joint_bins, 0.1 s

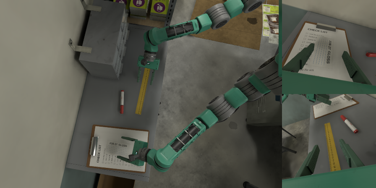R joints -31 12 39 50 71 -82 143, 486 255 1159, 4 83 -56, 100 -4 0, 62. L joints 48 1 45 54 68 -77 143, 549 618 1142, 84 -4 -55, -5 -100 0, 89. Torso joints 513. Base. Camera 470 515 2102, 3 -20 -98, -99 -16 1

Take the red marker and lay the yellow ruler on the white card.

128 128 128 128 128 128 128 152 126 132 129 124 136 114 127 127 128 128 128 128
